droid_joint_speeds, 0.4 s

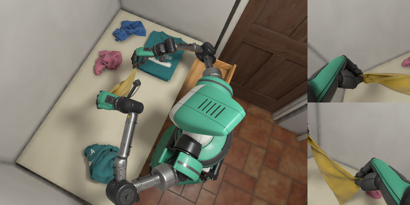R joints 56 61 -16 130 72 -71 51, 482 -151 1139, 24 50 -83, 94 11 33, 0, tips 13 43 124, 21 50 126, 2 47 125, -13 47 121, -27 49 109. L joints 139 47 -89 118 73 -88 80, 493 107 1221, 35 -6 -93, -93 -16 -34, 0, tips 16 -42 124, 22 -52 126, 5 -47 125, -13 -47 121, -28 -49 109. Torso joints 217. Base. Camera 136 351 2187, 15 -32 -93, -89 -45 2

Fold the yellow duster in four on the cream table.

[0.57, -0.11, -0.23, -0.11, 0.05, -0.45, -0.32, 1.00, 0.000, 0.000, 0.000, 0.000, 0.000, 0.000, 0.000, 0.000, 0.000, 0.000, 0.000, 0.000, 0.000, 0.000, 0.000, -0.21, 0.39, 0.11, 0.29, 0.17, 0.37, -0.14, 1.00, 0.000, 0.000, 0.000, 0.000, 0.000, 0.000, 0.000, 0.000, 0.000, 0.000, 0.000, 0.000, 0.000, 0.000, 0.000, 0.000, 0.000, 0.000, 0.000]
